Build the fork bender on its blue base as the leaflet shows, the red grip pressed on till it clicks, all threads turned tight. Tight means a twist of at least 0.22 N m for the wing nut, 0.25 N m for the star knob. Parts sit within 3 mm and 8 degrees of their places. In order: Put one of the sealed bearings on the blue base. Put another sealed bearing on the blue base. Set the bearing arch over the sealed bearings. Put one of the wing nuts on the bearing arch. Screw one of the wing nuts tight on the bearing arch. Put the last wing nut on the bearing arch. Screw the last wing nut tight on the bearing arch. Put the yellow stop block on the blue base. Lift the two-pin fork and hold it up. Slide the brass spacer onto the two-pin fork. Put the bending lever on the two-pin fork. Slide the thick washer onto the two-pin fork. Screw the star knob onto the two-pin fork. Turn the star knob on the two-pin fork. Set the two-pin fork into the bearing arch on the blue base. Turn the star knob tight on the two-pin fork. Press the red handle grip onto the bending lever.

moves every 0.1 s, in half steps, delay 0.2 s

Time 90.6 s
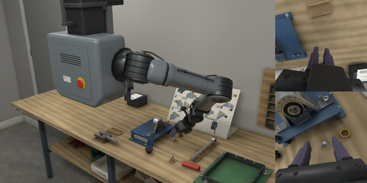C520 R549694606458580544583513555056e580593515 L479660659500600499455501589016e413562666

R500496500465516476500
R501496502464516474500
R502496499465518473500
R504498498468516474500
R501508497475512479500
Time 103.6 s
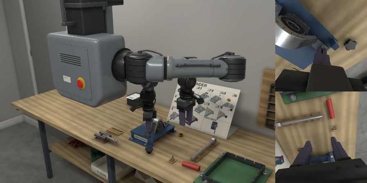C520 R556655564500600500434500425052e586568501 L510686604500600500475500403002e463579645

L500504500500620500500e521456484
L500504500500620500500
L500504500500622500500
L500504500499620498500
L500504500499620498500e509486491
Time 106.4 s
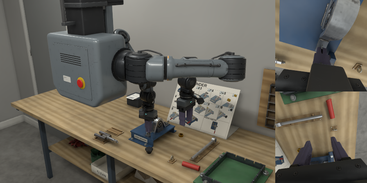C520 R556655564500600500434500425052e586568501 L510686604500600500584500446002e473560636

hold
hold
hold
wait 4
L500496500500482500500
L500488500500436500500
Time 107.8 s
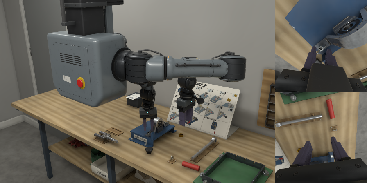C520 R556655564500600500434500425052e586568501 L510684604500600500600500509027e468567642

L498500501500382500500
L500500500500382500500
L500502500500384500500
L500502500500382500500e490524503
L500500500500382500500
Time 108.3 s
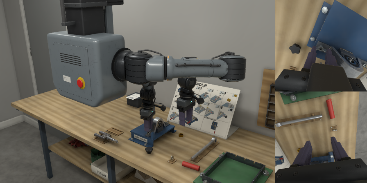C520 R556655564500600500434500425052e586568501 L510684604500600500535500594027e462578646

L500500500500382500500
L500500500500382500500e488526502
L499500498500382500500e495518498
L502500499500382500500e500500500
L500500500500382500500e502500499
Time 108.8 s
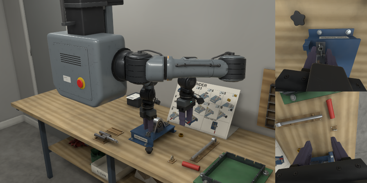C520 R556655564500600500434500425052e586568501 L510684604500600500431500572027e459585647

L500500500501382502500e504496498
L497502499498382501500e501506497
L500500500500382500500e500498500
L498500501500382500500e502498499
L502498499500382500500e504498498
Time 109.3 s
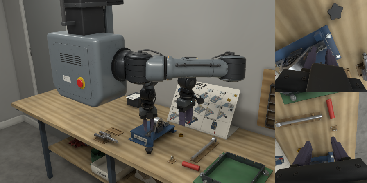C520 R556655564500600500434500425052e586568501 L510684604500600500405500469027e459586647

L500500500500382500500e500504500
L500500500500382500500e500500500
L500500500500382500500
L500500500500382500500e490526498
L500506500500400500473
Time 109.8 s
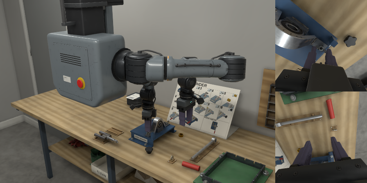C520 R556655564500600500434500425052e586568501 L510684604500600500487500401027e459586647

L500518500500446500500
L500526500500502500500
L500516500500564500500e510488497
L500504500500604500500e514468501
L501498502500616500500
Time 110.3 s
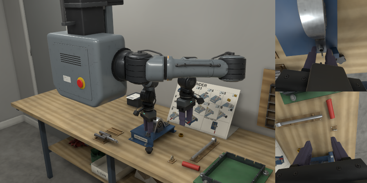C520 R556655564500600500434500425052e586568501 L510687604500600500548500412027e457592646

L501500502500618500500
L501500502500618500500e517462498
L500500500500618500500
L500500500500618500500
L499500498500618500500e519462492
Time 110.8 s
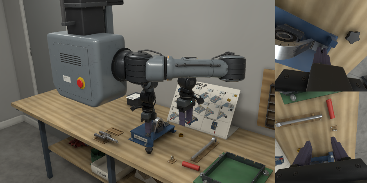C520 R556655564500600500434500425052e586568501 L510688604500600500447500415002e461583646

L499500498500618500500
L499500498500618500500e522460486
L499500498500618500500
L499500498500618500500
L499500498500618500500
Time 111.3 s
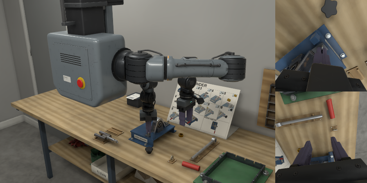C520 R556655564500600500434500425052e586568501 L510688604500600500401500511002e467573643

L497500499500618500500e516476487
L497500499500618500500e508490494
L497500499500618500500e500502500
Re500498500 L497500499500618500500e498502501
L497500499500618500500e502500499
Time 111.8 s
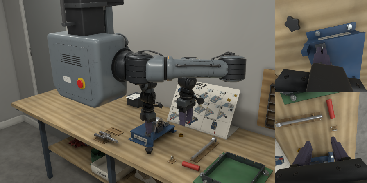C520 R557655564500600500434500425052e586568501 L511688604500600500467500594002e471566639

Re500500500 L497500499500618500500e498502501
L496500502500618500500e500498500
L496500502500618500500e502496499
L496500502500618500500e499502503
L498500501500618500500e497506504
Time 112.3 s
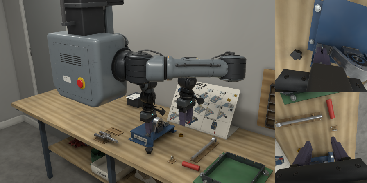C520 R556655564500600500434500425052e586568501 L511688604500600500571500571002e471566639

L498500501500618500500e505492497
L499500503500618500500
L499500503500600500500
L499500503500554500500
hold
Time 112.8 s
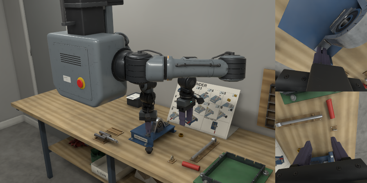C520 R556655564500600500434500425052e586568501 L510688604500600500594500467002e472563638

hold
L499500503500500500525
hold
hold
hold
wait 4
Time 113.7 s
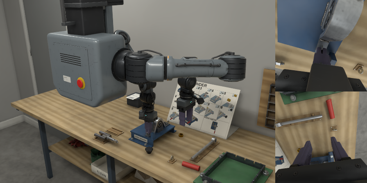C520 R556655564500600500434500425052e586568501 L510688604500600500584500445002e474561636

hold
hold
L502498499500496500500
L502490499500460500500
L499480498500412500500e474526532
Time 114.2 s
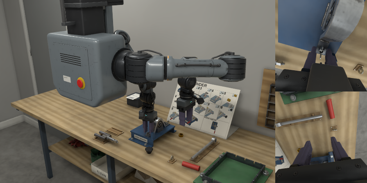C520 R556655564500600500434500425052e586568501 L510688604500600500584500445027e474561636

L499484498500388500500e463550540
L501494502501382502500
L500500500501382502500
L502500499500384500500
L500502500500382500500
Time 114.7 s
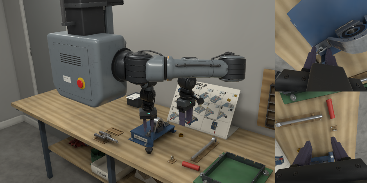C520 R556655564500600500434500425052e586568501 L510685604500600500598500520027e467570643

L500500500500382500500
L500500500500382500500
L500500500502382499500e487526505
L500500500502382499500
L499500498500382500500e489524501
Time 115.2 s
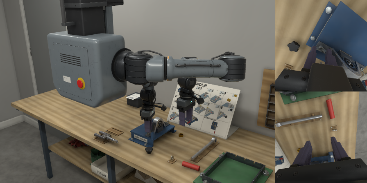C520 R556655564500600500434500425052e586568501 L510685604500600499525501597027e462580646

L500502500500382500500
L501500502500382500500e489524501
L500500500500382500500e497508499
L500500500500382500500e502498499
L502500499500382500500e502498499
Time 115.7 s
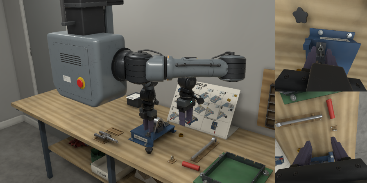C520 R556655564500600500434500425052e586568501 L510685604500600500423500564027e458587647

L500500500500382500500e500502500
L500500500500382500500e504498498
L500500500500382500500e498502501
L500500500500382500500e500500500
L499500498500382500500e500500500
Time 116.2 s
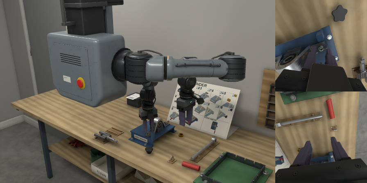C520 R556655564500600500434500425052e586568501 L510685604500600500409500458027e459587647

L500500500500382500500e502496499
L500500500498382501500e499506498
L500500500500382500500e500502500
L500502500500386500473e497510499
L500508500500424500500
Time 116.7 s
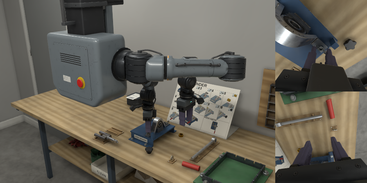C520 R556655564500600500434500425052e586568501 L510685604500600500498500400027e458587646

L500520500
L500518500500534500500
L500508500500588500500e510474502
L500500500500614500500e516462500
L500500500500618500500
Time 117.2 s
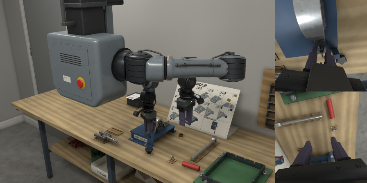C520 R556655564500600500434500425052e586568501 L510688604500600500542500409016e458590646

L500500500500618500500e515462499
L500500500500618500500
L500500500500618500500
L500500500500618500500e523460488
L500500500500618500500
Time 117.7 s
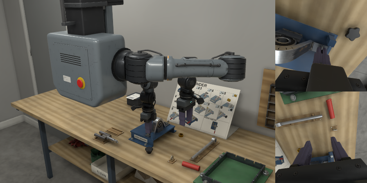C520 R556655564500600500434500425052e586568501 L510688604500600500438500422002e463580645

L499500498500618500500
L499500498500618500500e524460481
L499500498500620500500
Re499500498 L499500498500618500500e514476488
L497500499500618500500e503494496
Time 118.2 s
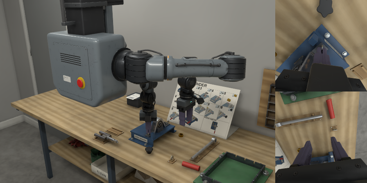C520 R556655564500600500434500425052e586568501 L510688604500600500402500522002e469570641

L497500499500618500500e502498499
Re500502500 L497500499500618500500e500498500
L497500499500618500500
Re498498501 L497500499500618500500e496506505
L498500501500618500500e490512507
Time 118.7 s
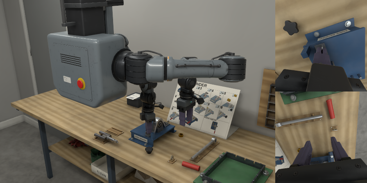C520 R557655564500600500434500425052e586568501 L511688604500600500478500597002e471566639

Re499504498 L498500501500618500500e497502504
L498500501500618500500e500500500
Re499494503 L498500501500618500500e501498502
Re500494500 L498500501500618500500e498500501
Re500494500 L498500501500620500500e498502501
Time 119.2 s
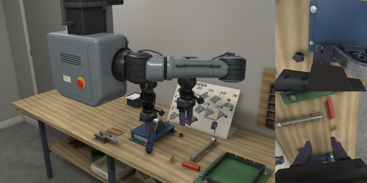C520 R557655564500600500434500425052e586569501 L511688604500600500578500563002e471566639

L498500501500618500500
L498500501500614500500
L498500501500578500500
L498500501500530500500
hold
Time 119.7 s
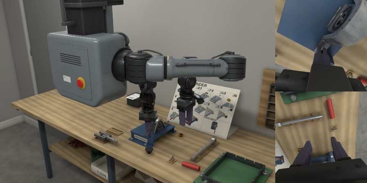C520 R556655564500600500434500425052e586568501 L510688604500600500590500457002e473563637

hold
L499500503501500502525
hold
L498500501500500500500
hold
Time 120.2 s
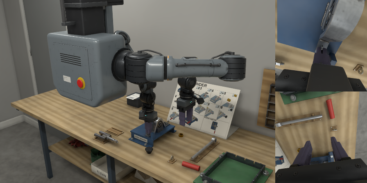C520 R556655564500600500434500425052e586568501 L510688604500600500584500446002e474562636

hold
L502500499
L502494499500482500500
L502484499500436500500
L500480500500398500500e466540538
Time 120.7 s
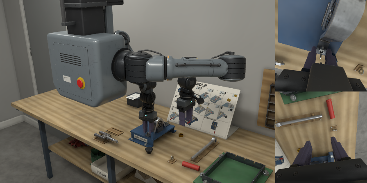C520 R556655564500600500434500425052e586568501 L510688604500600500584500446027e474562636

L500488500500384500500e462554539
L498498501500382500500
L503500501500382500500
L500502500500382500500
L498500501500382500500
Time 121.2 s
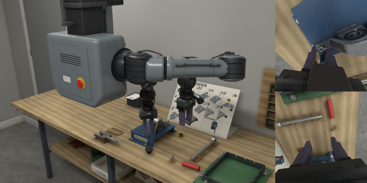C520 R556655564500600500434500425052e586568501 L510685604500600500595500530027e466571643

L500500500500382500500
L500500500500382500500e488526504
L500502500500382500500
L500500500500382500500e489526501
L500500500500382500500
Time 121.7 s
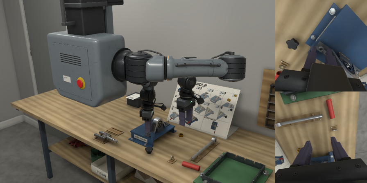C520 R556655564500600500434500425052e586568501 L510685604500600500514500599027e461581646

L500500500500382500500
L500502500501382502500e495520498
L500500500501382502500e505496497
L502498499500382500500e504490500
L502500499500382500500e502498499
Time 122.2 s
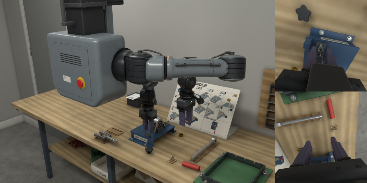C520 R556655564500600500434500425052e586568501 L510685604500600500417500555027e458588646

L498502501500382500500e498502501
L500500500500382500500e498500501
L500500500500382500500e502498499
L500500500500382500500e500502500
L500500500500382500500e500500500
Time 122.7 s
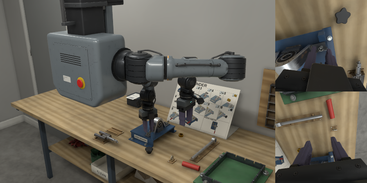C520 R556655564500600500434500425052e586568501 L510685604500600500414500449027e458587646

L500500500500382500500e500500500
L500500500500382500500e504498498
L500500500500382500500e499508498
L500504500500402500473
L500516500500446500500
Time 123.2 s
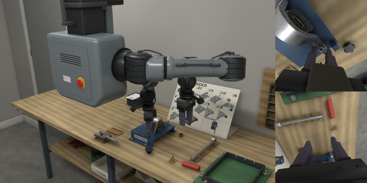C520 R556655564500600500434500425052e586568501 L510685604500600500509500400027e459587646

L500520500500502500500
L500512500500564500500e509484500
L500502500500604500500e516466500
L500500500500616500500
L500500500500618500500e517462498
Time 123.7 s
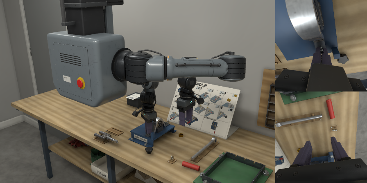C520 R556655564500600500434500425052e586568501 L510688604500600500533500406003e459589646

L500500500500618500500
L500500500500618500500
L500500500500618500500e519460492
L500500500500618500500
L500500500500618500500
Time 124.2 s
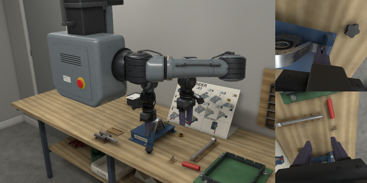C520 R556655564500600500434500425052e586568501 L510688604500600500430500429002e463580645

L500500500500618500500e523458483
L500500500500618500500
L500500500500618500500
L498500501500618500500e512482489
Re499500498 L498500501500618500500e500498500
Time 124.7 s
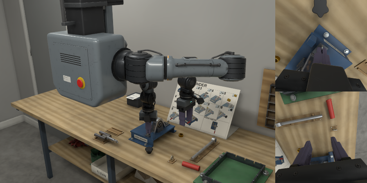C520 R556655564500600500434500425052e586568501 L510688604500600500405500533002e470569641

L498500501500618500500e495504503
L498500501500618500500e500500500
Re500504500 L498500501500618500500e500498500
Re500498500 L498500501500618500500e498502501
Re499496498 L498500501500618500500e496506505
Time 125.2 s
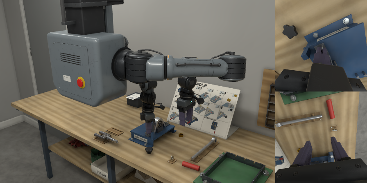C520 R557655564500600500434500425052e586568501 L510688604500600500488500599002e471567639

Re500496500 L498500501500618500500e498500501
L498500501500620500500e504494495
L498500501500620500500e500500500
Re500504500 L498500501500618500500e498502501
L498500501500618500500e504494495
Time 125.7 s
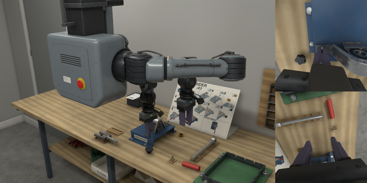C520 R556655564500600500434500425052e586568501 L510688604500600500585500553002e471567639

L498500501500618500500
L498500501500598500500
L498500501501554502500
hold
hold
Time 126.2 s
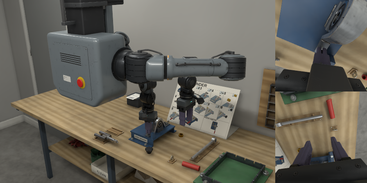C520 R557655564500600500434500425052e586567501 L510689604501600500588499452002e473563637

L498500501500500500525
hold
hold
hold
hold
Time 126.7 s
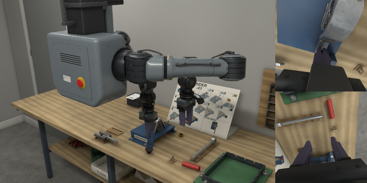C520 R556655564500600500434500425052e586568501 L510689604500600500584500445009e474562636

L502500499
L502500499500496500500
L502490499500460500500
L500480500500412500500
L498484501500388500500e463544538
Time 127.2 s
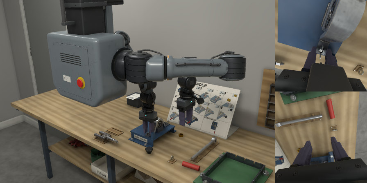C520 R556655564500600500434500425052e586568501 L510688604500600500586500450027e474562636

Re500506500 L500494500500382500500e461558537
L500500500500382500500
L500500500500382500500
L500500500500382500500
L500502500500382500500
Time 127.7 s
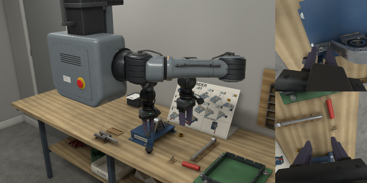C520 R556655564500600500434500425052e586568501 L510685604500600500586500551027e466573644

L500502500500384500500
L500500500500382500500e490522503
L500500500500382500500
L502500499500386500473
L500510500501422502500
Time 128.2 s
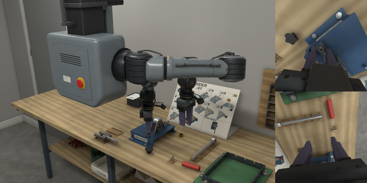C520 R556655564500600500434500425052e586568501 L510685604500600500492500600027e461582646

L500520500
L502516499500520500500
L498508501500554500500
L498506501500570500500e511476499
L498506501500572500500
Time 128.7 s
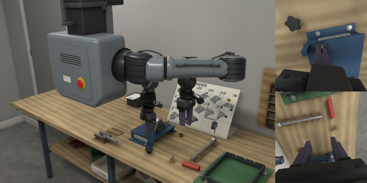C520 R556655564500600500434500425052e586568501 L510688604500600500459500591002e460587646

L498506501500552500500
hold
hold
L500500500500500500500
hold
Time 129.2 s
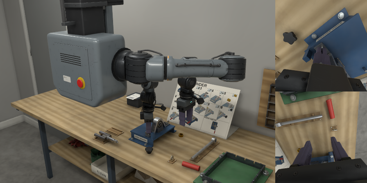C520 R556655564500600500434500425052e586568501 L510688604500600500499500600002e462583645

hold
hold
L500500500500502500514
hold
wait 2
L500500500500500500500
